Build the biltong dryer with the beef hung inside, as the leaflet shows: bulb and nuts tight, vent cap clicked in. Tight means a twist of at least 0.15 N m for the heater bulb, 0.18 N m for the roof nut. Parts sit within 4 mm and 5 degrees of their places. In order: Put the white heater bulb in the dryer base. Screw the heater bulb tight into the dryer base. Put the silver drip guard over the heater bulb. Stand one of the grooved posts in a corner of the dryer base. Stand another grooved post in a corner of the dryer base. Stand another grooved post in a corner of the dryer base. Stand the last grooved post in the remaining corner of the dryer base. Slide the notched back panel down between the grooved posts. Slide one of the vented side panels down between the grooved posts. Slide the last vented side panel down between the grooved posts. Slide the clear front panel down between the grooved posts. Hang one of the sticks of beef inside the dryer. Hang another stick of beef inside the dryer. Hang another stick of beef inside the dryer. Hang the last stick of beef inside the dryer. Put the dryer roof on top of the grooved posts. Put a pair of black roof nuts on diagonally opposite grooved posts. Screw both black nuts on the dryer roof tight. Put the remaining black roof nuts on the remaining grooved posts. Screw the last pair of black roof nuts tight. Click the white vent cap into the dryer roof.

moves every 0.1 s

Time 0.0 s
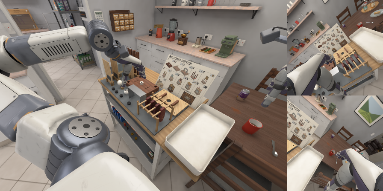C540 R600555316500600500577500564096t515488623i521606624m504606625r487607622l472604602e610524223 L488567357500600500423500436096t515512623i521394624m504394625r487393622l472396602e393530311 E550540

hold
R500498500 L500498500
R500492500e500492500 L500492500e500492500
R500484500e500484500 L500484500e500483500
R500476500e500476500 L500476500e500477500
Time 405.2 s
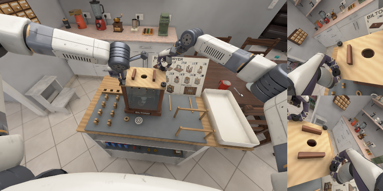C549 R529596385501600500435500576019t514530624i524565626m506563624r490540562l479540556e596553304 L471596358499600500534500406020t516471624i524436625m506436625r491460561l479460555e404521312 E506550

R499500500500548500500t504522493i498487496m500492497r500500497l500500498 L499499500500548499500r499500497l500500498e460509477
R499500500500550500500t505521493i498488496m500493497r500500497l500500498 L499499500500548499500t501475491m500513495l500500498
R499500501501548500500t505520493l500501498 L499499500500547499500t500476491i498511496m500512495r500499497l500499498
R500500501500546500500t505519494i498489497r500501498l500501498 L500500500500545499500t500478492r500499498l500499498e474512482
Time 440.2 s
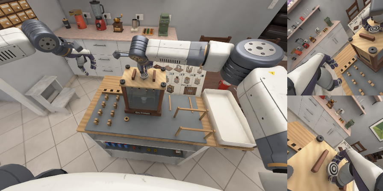C549 R499596372511599499511500599041t515516624i525572625m507572625r490543556l478542551e568541314 L431583364500600500472500404039t515480624i523426625m506426625r490460566l479461559e367537279 E506550

R499497499
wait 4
R500499499t502531492
hold
hold
hold
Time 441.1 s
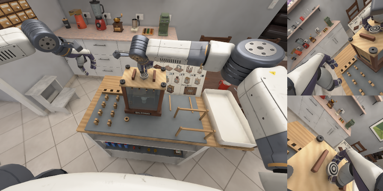C550 R500596372511599499511500599042t515516624i525572625m506573625r490543556l478542551e568541313 L431583364500600500472500404039t515480624i523426625m506426625r490460566l479461559e367537279 E506550

Rt501519496i498491498m499490497
Rt500503500i500498500m500498500
Rt500498500i500502500m500502500
Rt500496500i500504500m500504500
R500500499t500494500i500508500m500508500r500499501l500499501
Rt500490500i499514500m500514500r500499502
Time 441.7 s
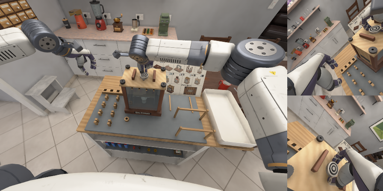C549 R500596372511599499511500599054t515510625i525579625m507579626r490543556l478541551e568541314 L431583364500600500472500404039t515480624i523426625m506426625r490460566l479461559e367537279 E506550

Rt500494500i499510500m500510500r500498506l501498505
Rt500498500r500499504l501499504
Rr500499506l501498504
Rm500499500r500499505l501500504
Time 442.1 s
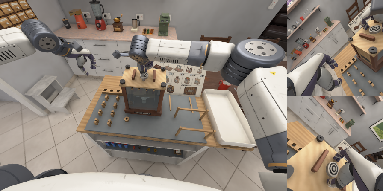C549 R500596372511599499511500599066t515506625i524587625m507587626r490541563l479539556e568541313 L431583364500600500472500404039t515480624i523426625m506426625r490460566l479461559e367537279 E506550

hold
Rl500500502
R499496500r500500501l500500501
R499485500l500500501
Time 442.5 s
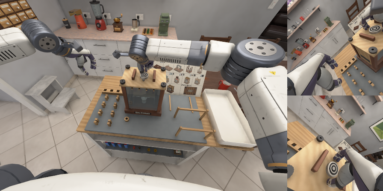C549 R499595372511599499511500599065t515506625i524587625m507586626r490540566l479539559e568541314 L431583364500600500472500404039t515480624i523426625m506426625r490460566l479461559e367537279 E506550

R500472500
R503462498500499500500
R510461491500498501500
R521468480500494502500e533482489
